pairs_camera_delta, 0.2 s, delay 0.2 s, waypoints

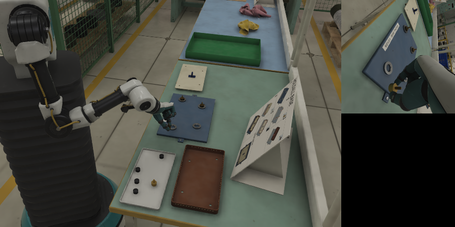R -10 51 1327, 41 80 43, 27 -55 79, 6, tips 15 32 124, 15 62 125, 7 44 65, -10 42 57, -22 41 52. Base. Camera 1687, 3 -81 -58

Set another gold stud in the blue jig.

position x=+17 y=-19 z=+54 rotation rx=+0.8 ry=-12.8 rz=-9.3 grip=-6 thumb thumb_x=+1 thumb_y=+8 thumb_z=-2 index index_x=+1 index_y=-6 index_z=-2 middle middle_x=+0 middle_y=+0 middle_z=+0 ring ring_x=+0 ring_y=+0 ring_z=+0 little little_x=+1 little_y=-1 little_z=+1 | base forward=+0 left=+0 turn_left=+0.0
